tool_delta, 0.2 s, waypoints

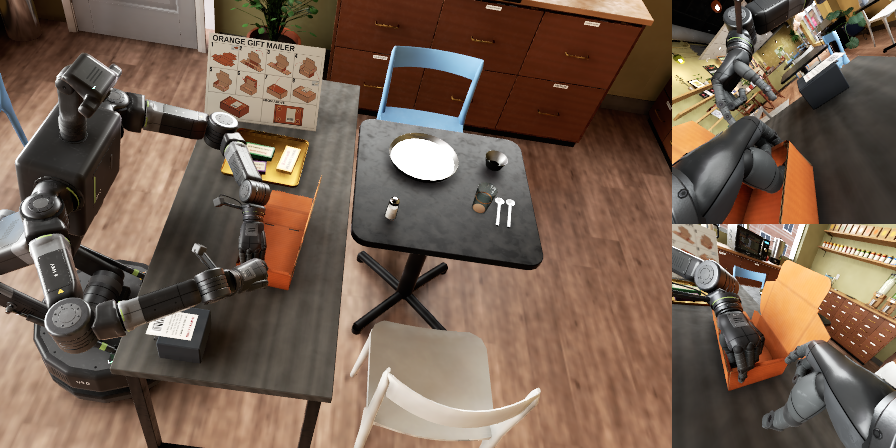R -71 1256 910, -2 93 37, 81 -21 55, 57, tips 15 -3 125, 15 96 125, 6 43 74, -10 40 66, -21 39 60. L -90 1339 1001, 2 92 -39, -4 39 92, 0, tips 16 -38 121, 17 -59 125, 6 -47 62, -10 -43 56, -22 -42 51. Base. Camera 1385, 10 74 67, 99 -13 0

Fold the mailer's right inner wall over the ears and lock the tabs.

R499501500500500500501t500500500i500500500m500500499l499500499 L501504499498501500500t500501500i500499500m500500501r500500500l500500500 B500500500
